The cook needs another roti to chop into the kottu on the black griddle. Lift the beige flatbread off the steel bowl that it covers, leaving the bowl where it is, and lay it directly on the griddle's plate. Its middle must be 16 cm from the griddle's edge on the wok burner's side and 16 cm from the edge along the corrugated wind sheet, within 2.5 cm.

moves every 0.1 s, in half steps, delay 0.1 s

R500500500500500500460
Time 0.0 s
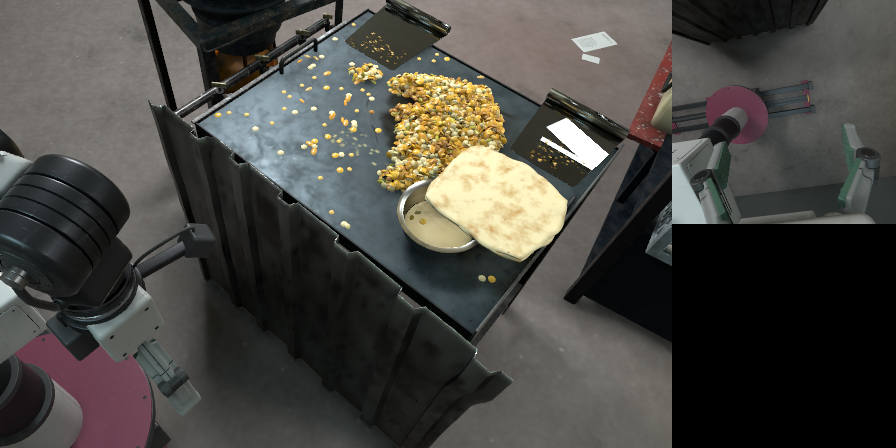C554 R456642304500600500575500434126e370500332

R521506511508506501460
R556516526520516504460
R591526541529524508460
R608530548535530508460
R611530551535530508460
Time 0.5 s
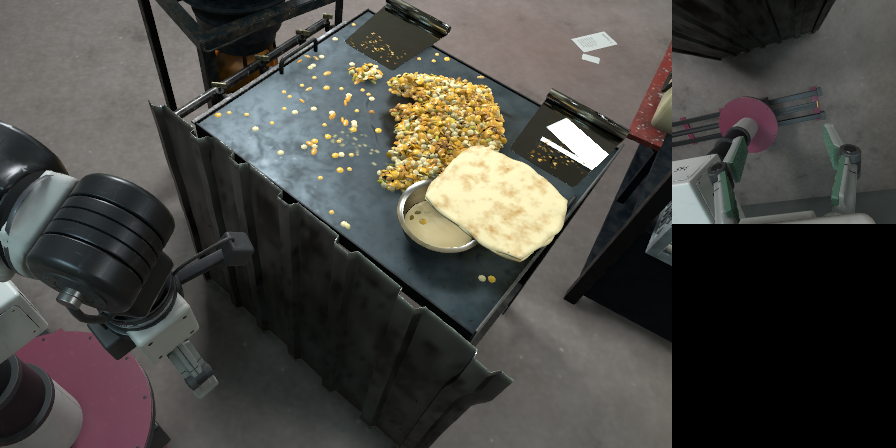C554 R466645308498599511569509428087e379502329

R609528550538532507466
R612528549538530507500
R612528549538532507500
R612528549538532507500
R613530550538532507500
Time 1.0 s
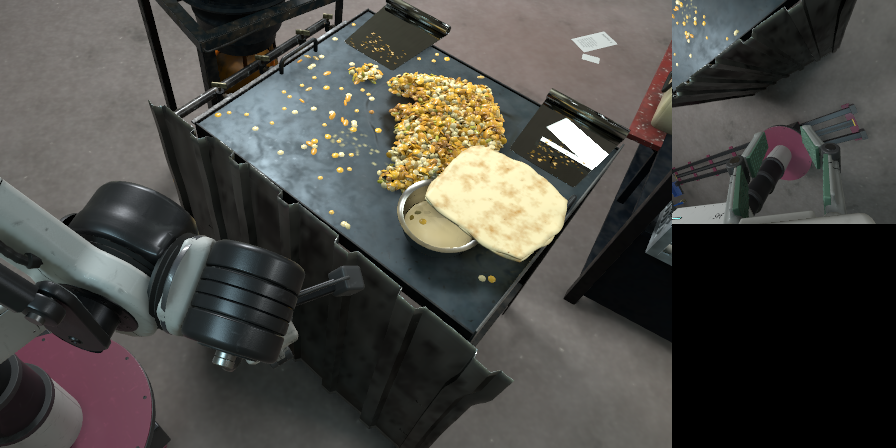C554 R489651319497593537550533420046e403511322

R613530550538532507500
R613528550538532507500
R612528549538532507500
R612526549538530507500
R614528548538530507500
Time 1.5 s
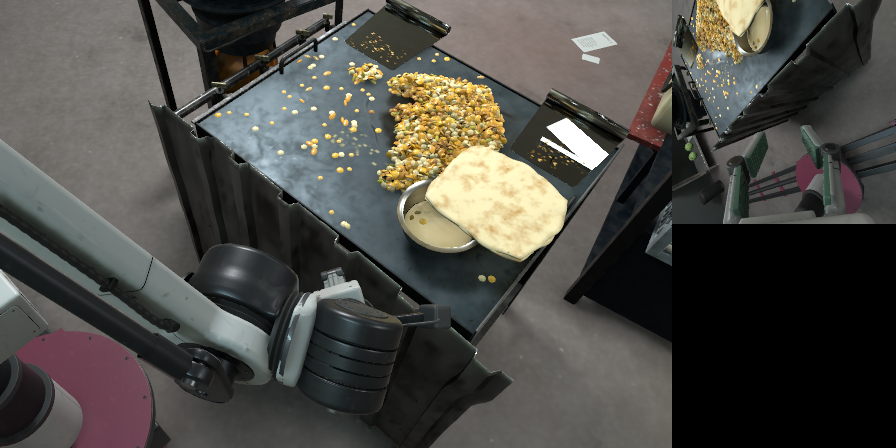C554 R512657330503580560529557423046e423525317

R614528548538532507500
R614528548538532507500
R614526548538532507500
R614526548538532507500
R614526548538534507500
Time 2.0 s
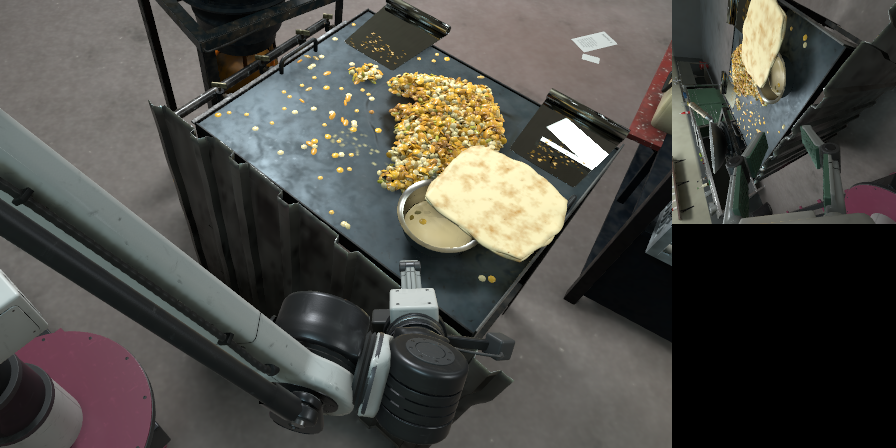C554 R536663340513562577510577437046e440542314

R612526547538534507500
R614526548536534507500
R615528546536532507500
R615528546536532507500
R591522536531526504500
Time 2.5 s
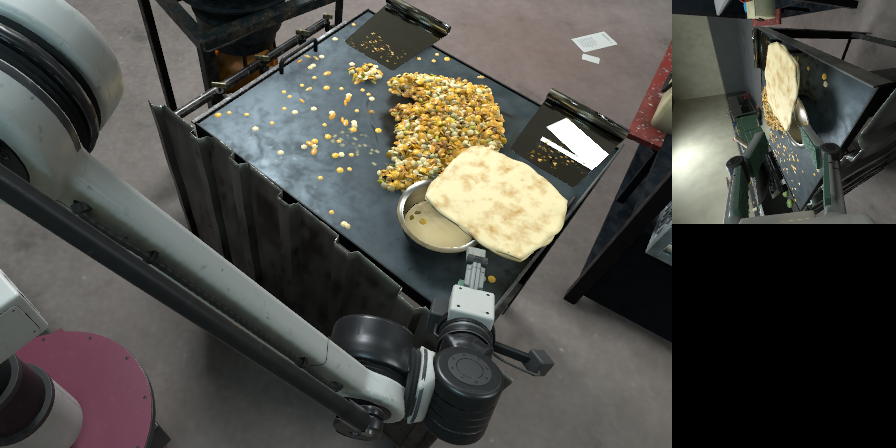C554 R560669350529542586492591459046e452561315

R554512521521518502500
hold
hold
R502500501500502500500
hold
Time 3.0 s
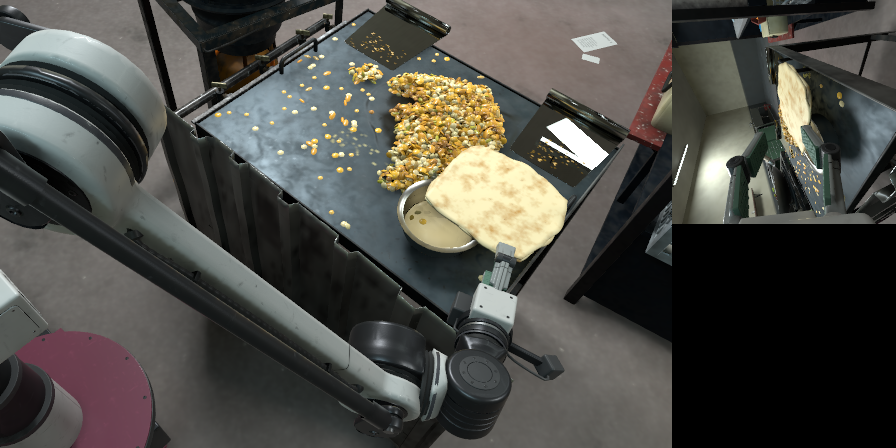C554 R569671354537532587487595471046e457571317

R504506506
R514530528500498500500
R527554555500494500500
R536572574500492500500
R540576580500492500500
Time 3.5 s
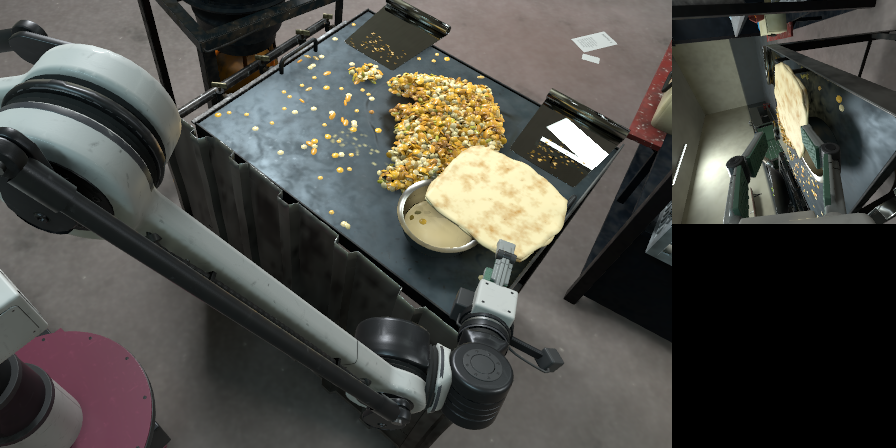C554 R572676359535532588488595470046e459575319

R536572578
R533564577498496499500
R527548570
R522534557
R513518536
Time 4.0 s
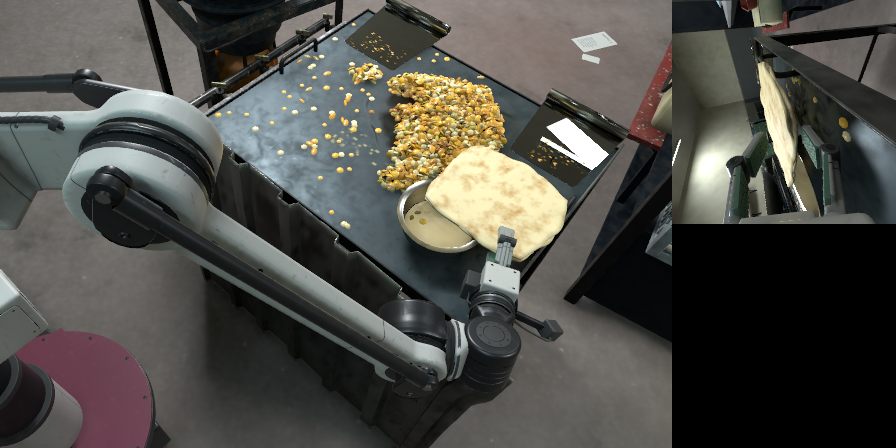C554 R579689375532533589489595469046e464592327

hold
R501502503
hold
hold
R500500500500500500460
hold
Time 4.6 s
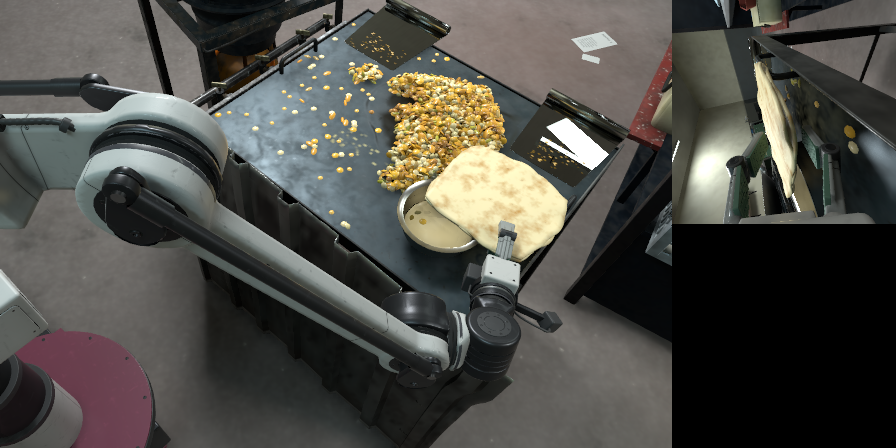C554 R580691378532533589489594469046e465595329

hold
hold
hold
hold
hold
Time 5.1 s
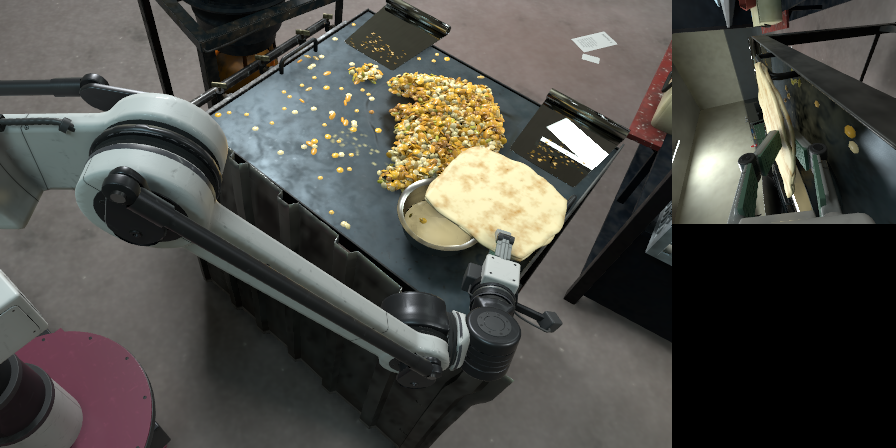C554 R580691378532533589489594469009e465595329

hold
R500492500503500499500
R500454500510500498496
R500408500518500493500
R500372500524500490500
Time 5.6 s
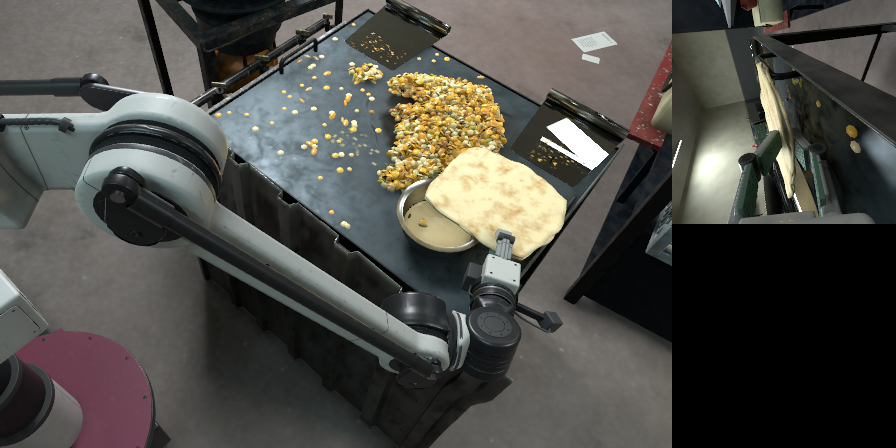C554 R580689378532531589489595471008e465594329

R494360504528500490500
R473382523525494491500
R446412546520488493500
R419452572512480497500
R402478587507478499500
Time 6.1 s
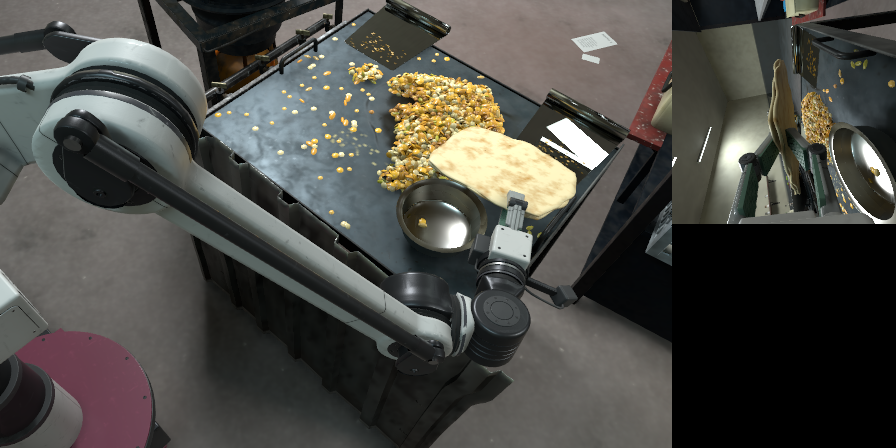C554 R577665381531515594495599486007e462580329

R396494593503476499500
R391500593502474501500
R390500595502474501500
R390502595502474501500
R390502595500474500500
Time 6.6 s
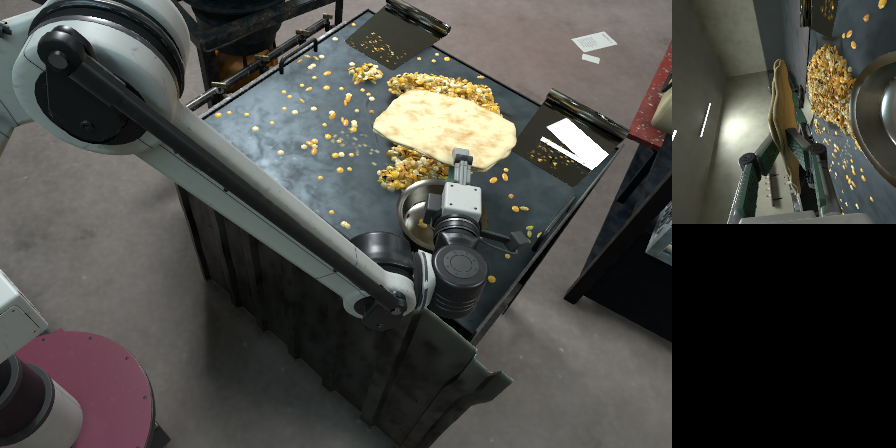C554 R555662400515513598498599488007e459571338

R390502595500474500500
R391502593500474500500
R390502595500474500500
R391508593500474500500
R391514593500474500500
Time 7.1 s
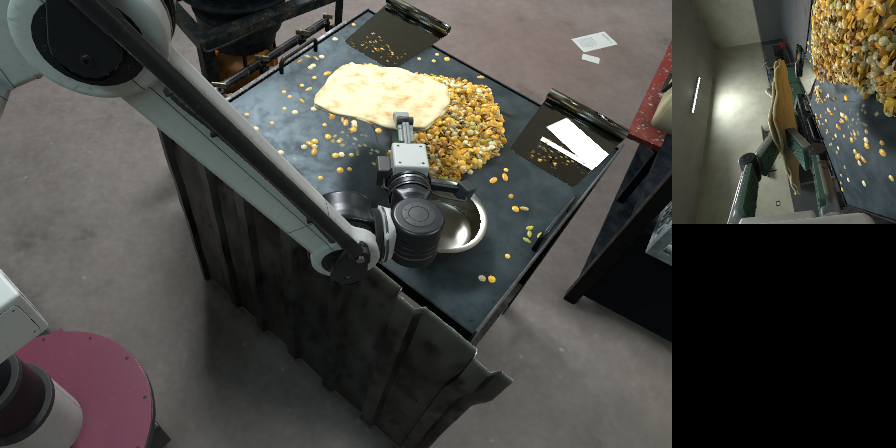C554 R533662420498513599500599487007e456566349

R392522591498474499500
R395528590498474499500
R395530590496474500500
R401530584496476500500
R429522561
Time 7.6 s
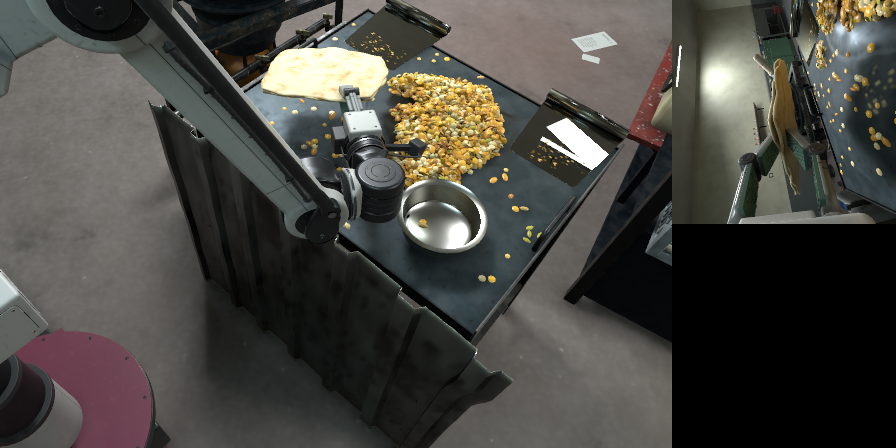C554 R510667439480514597503599486007e454566362

R461510531
R488502508500496500500
R498500499
hold
hold
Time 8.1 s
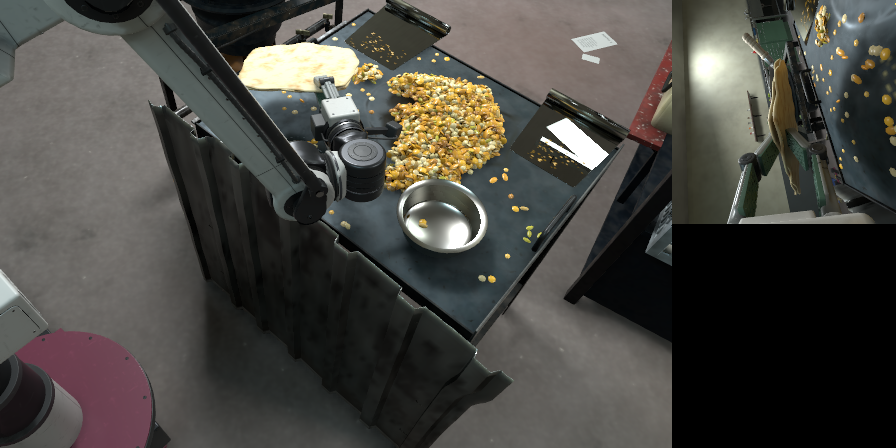C554 R501670447473516595504599484007e452566367

R501522498500500500500
R502544496498500499500
R503562493496500498500
R503566493494500500500
R501566492492500499500
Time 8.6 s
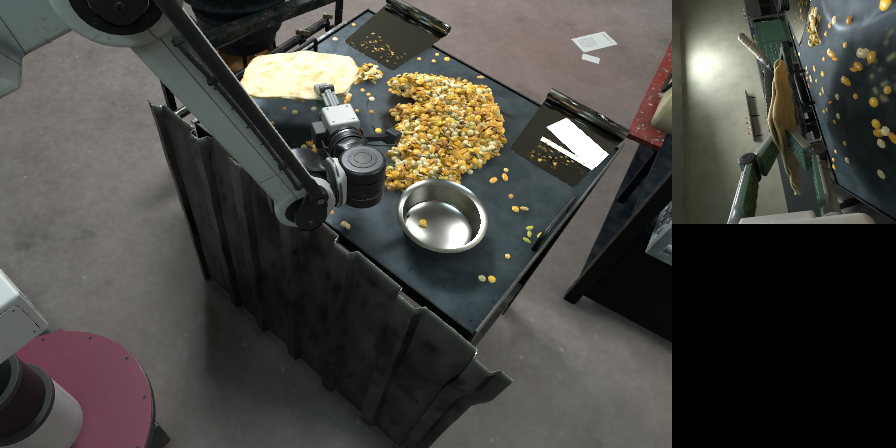C554 R501675446472517595505598483007e454570368

R501566492492500499500
R502562490488500497500
R503558488483500495500
R503554488477500493500
R503548488473500491500
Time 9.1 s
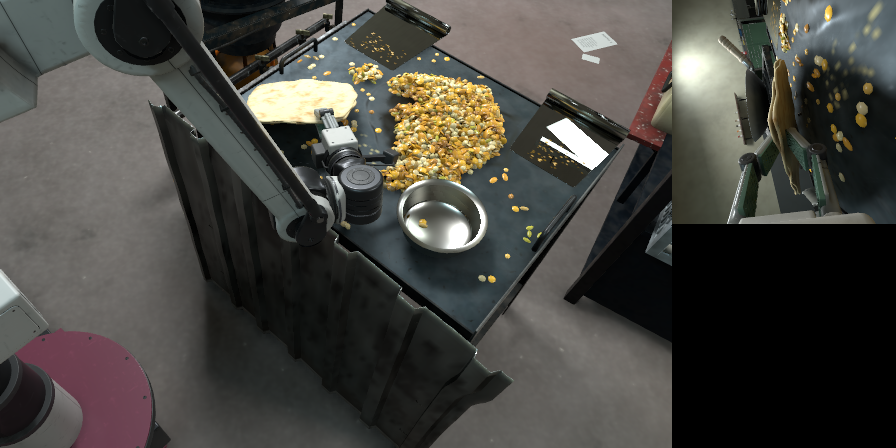C554 R502689444473525593507597476007e457578368

R501534492479500493500
R502518496
hold
hold
hold
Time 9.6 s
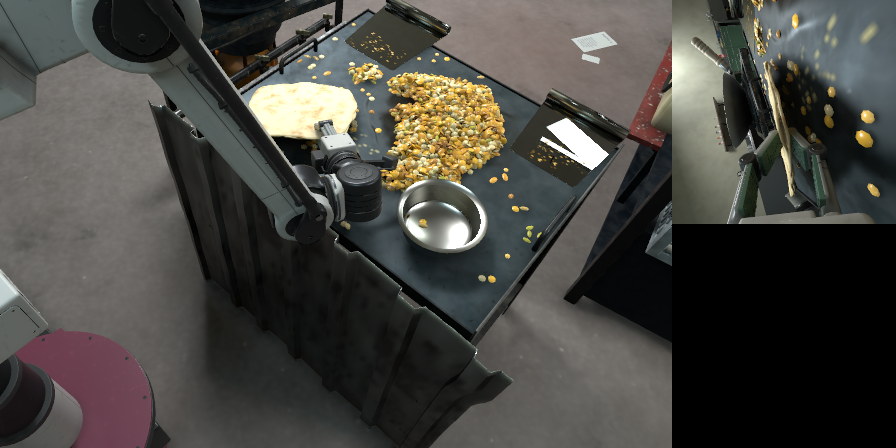C554 R502695443474537589510593465007e457577368

R500500500496500498540
R501500498494500498540
R502500496490500498540
R504502484483500495537
R507502473474500494500
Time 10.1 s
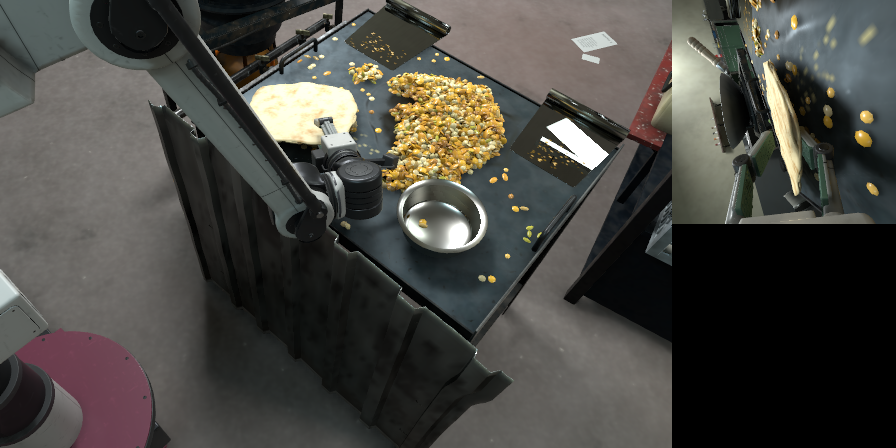C554 R502696442474539588511592462034e456576368

R510502461475500492500
R514502452481502494500
R516496446
R517484440
R518458438
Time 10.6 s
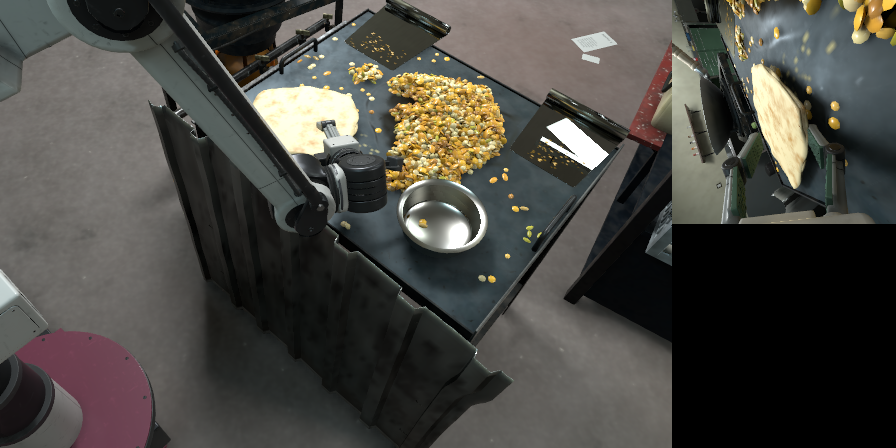C554 R504696435477552582515585450058e454569365

R518434438
R515414450
R510412461
R507436479
R502466490
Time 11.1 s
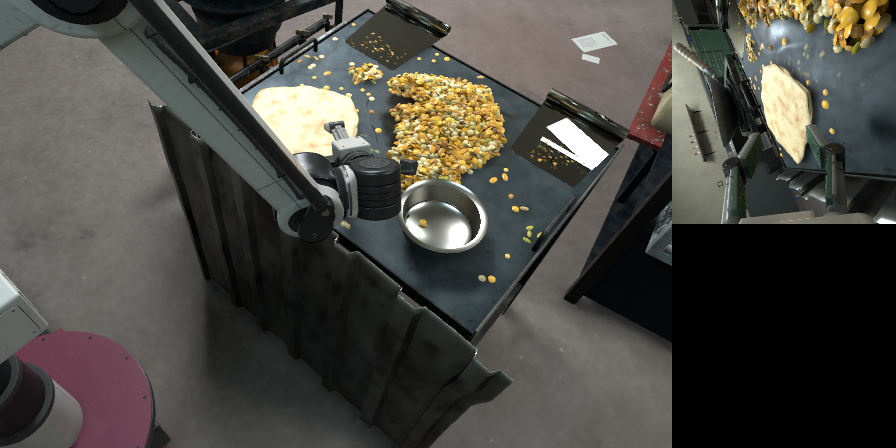C554 R508683423477553582515585449058e451558357

hold
hold
hold
hold
hold
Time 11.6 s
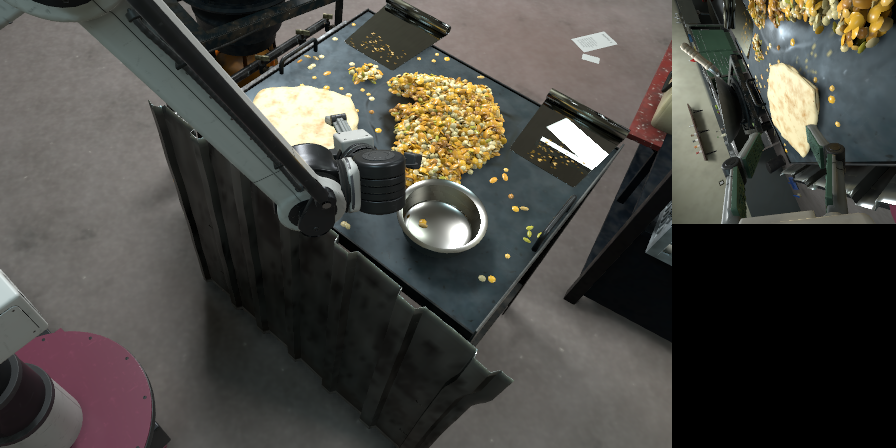C554 R508679422477553582515585449058e450555356

hold
hold
hold
hold
hold
hold
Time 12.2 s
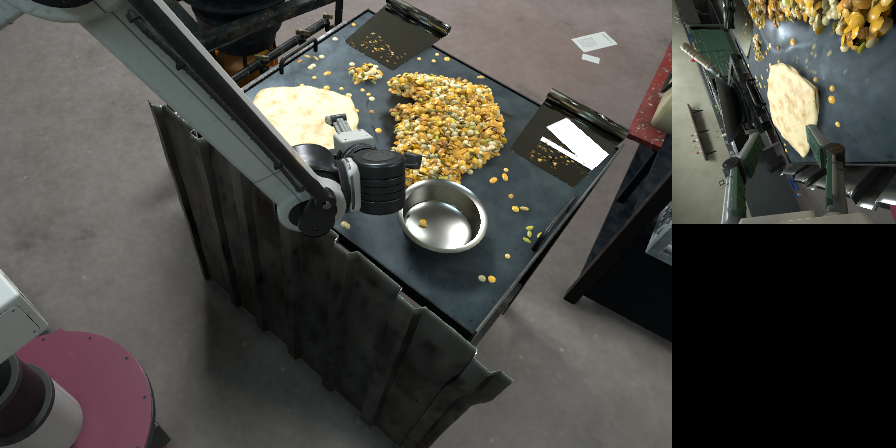C554 R508679422477553582515585449058e450555356

hold
hold
hold
hold
hold
hold
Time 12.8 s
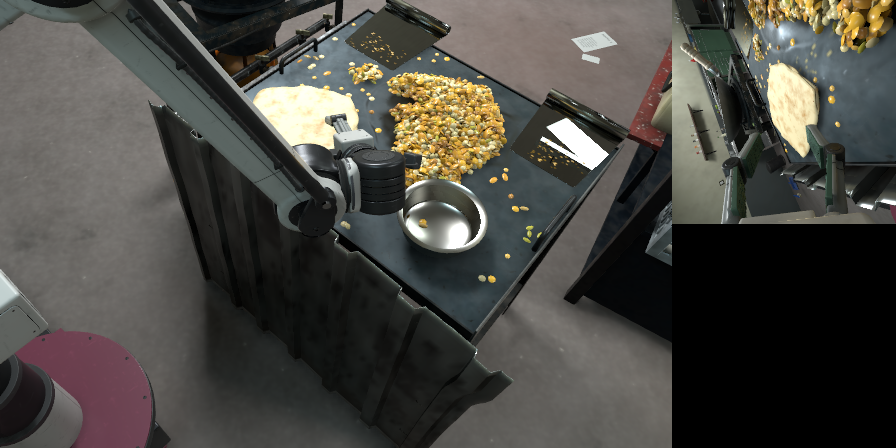C554 R508679422477553582515585449058e450555356

hold
hold
hold
hold
hold
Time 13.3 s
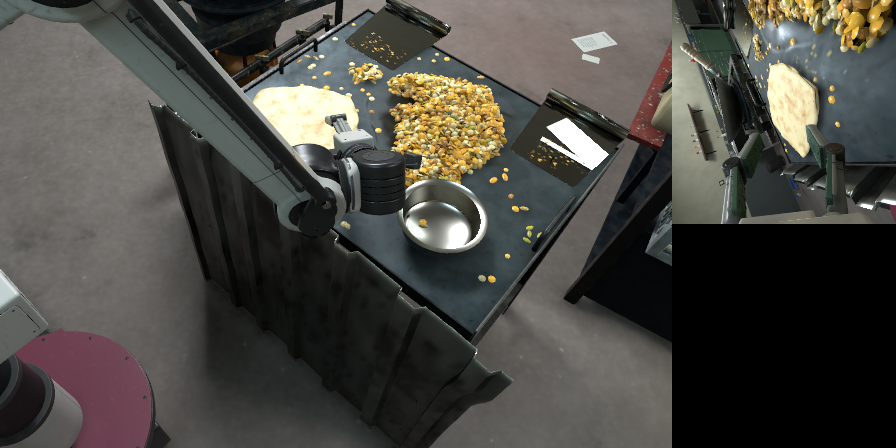C554 R508679422477553582515585449058e450555356

done
